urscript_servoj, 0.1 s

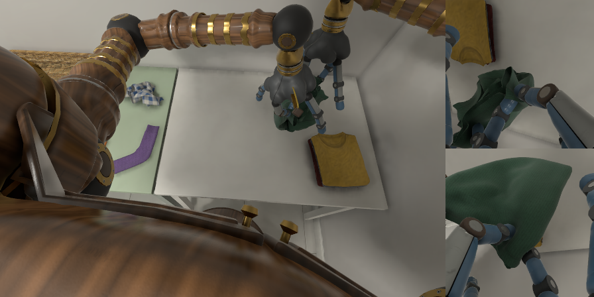R joints 25 91 -96 91 97 -97 112, 664 -84 308, -20 -16 -97, 68 -73 -2, 3, tips 0 -21 177, 115 0 177, 3 1 177, -127 0 173. L joints 34 71 -84 125 75 -91 68, 522 -29 308, 3 -25 -97, -93 34 -12, 0, tips 0 2 177, 116 0 177, 0 -18 175, -115 0 177. Torso joints 450. Base. Camera 94 23 870, 38 15 -91, 37 -93 0
servoj([0.4416, 1.5856, -1.6779, 1.5814, 1.6929, -1.6897, 1.9571]) # right
rq_move(251) # right
set_thumb([0.000, -0.021, 0.177]) # right
set_index([0.115, 0.000, 0.177]) # right
set_middle([0.003, 0.001, 0.177]) # right
set_ring([-0.127, 0.000, 0.173]) # right
servoj([0.5849, 1.2346, -1.4709, 2.1809, 1.3130, -1.5884, 1.1802]) # left
rq_move(255) # left
set_thumb([0.000, 0.002, 0.177]) # left
set_index([0.116, 0.000, 0.177]) # left
set_middle([0.000, -0.018, 0.175]) # left
set_ring([-0.115, 0.000, 0.177]) # left
set_torso([0.450])
set_base([0.000, 0.000, 0.0000])

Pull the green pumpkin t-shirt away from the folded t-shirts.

servoj([0.4395, 1.5833, -1.6788, 1.5729, 1.6914, -1.6886, 1.9504]) # right
rq_move(255) # right
set_thumb([0.000, -0.001, 0.165]) # right
set_index([0.116, 0.000, 0.177]) # right
set_middle([0.000, -0.029, 0.153]) # right
set_ring([-0.129, 0.000, 0.171]) # right
servoj([0.5832, 1.2347, -1.4713, 2.1733, 1.3135, -1.5875, 1.1758]) # left
set_thumb([0.000, -0.019, 0.161]) # left
set_middle([0.000, 0.011, 0.157]) # left
set_base([0.000, 0.000, 0.0002])
